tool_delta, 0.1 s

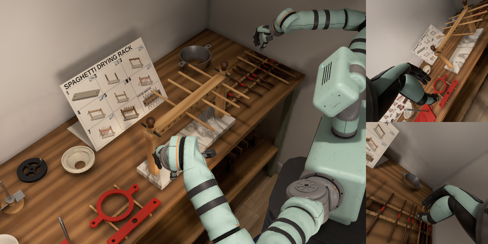R 315 959 1362, -6 100 6, -51 -8 86, 17, tips 13 24 105, 17 54 105, 3 54 106. L -37 864 658, 0 100 0, 56 0 -83, 35, tips 12 -16 105, 18 -63 105, 4 -63 105. Base. Camera 1250, 0 72 70, 100 -1 0

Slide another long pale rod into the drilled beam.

R459524537499496527501t500500500m500500500 L500500500500500500499t500501500i500499500m499500501 B500500500
